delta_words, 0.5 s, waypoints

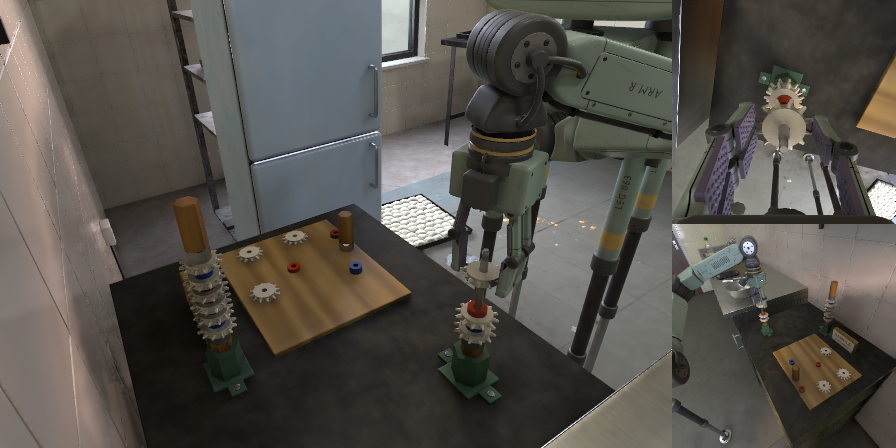R 162 328 436, 0 100 0, -73 0 68, 53. Base. Camera 525, -3 51 86, 100 5 0

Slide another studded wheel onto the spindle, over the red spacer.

R down 45 tipaway 0 open 15 B500500500
